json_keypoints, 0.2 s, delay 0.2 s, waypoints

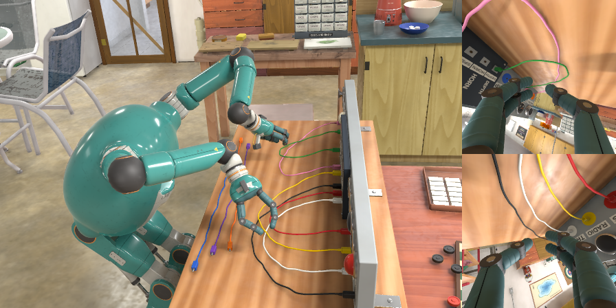R 570 -362 928, 54 -49 -68, 82 49 30, 19, tips 0 -19 145, 12 18 147, -12 18 147. L 527 153 925, 47 56 -68, -87 39 -29, 20, tips 0 19 145, 12 -18 147, -12 -18 146. Base. Camera 800 -1381 1717, -25 84 -47, 97 24 -8
{"right": {"points": [504.3, -303.7, 1009.7, 553.5, -371.6, 921.6, 585.7, -352.3, 933.5], "thumb": [0.0, -18.6, 145.2], "index": [11.5, 18.2, 146.8], "middle": [-11.5, 17.8, 146.8]}, "left": {"points": [469.9, 85.5, 1006.6, 509.4, 160.5, 919.4, 544.0, 145.1, 930.8], "thumb": [0.0, 18.8, 145.1], "index": [11.5, -18.1, 147.0], "middle": [-11.5, -17.5, 146.3]}, "base": [0.0, 0.0, 0.000]}

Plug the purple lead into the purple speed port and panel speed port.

{"right": {"points": [454.7, -284.4, 1003.0, 482.0, -363.1, 914.4, 517.8, -354.0, 925.9], "thumb": [0.0, -18.6, 144.9], "index": [11.5, 18.7, 147.2], "middle": [-11.5, 18.1, 146.9]}, "left": {"points": [428.8, 117.9, 1000.7, 444.3, 201.8, 914.0, 482.1, 197.1, 925.2], "thumb": [0.0, 19.1, 145.2], "index": [11.5, -18.0, 147.0], "middle": [-11.5, -17.9, 146.4]}, "base": [-0.2, 0.0, 0.000]}
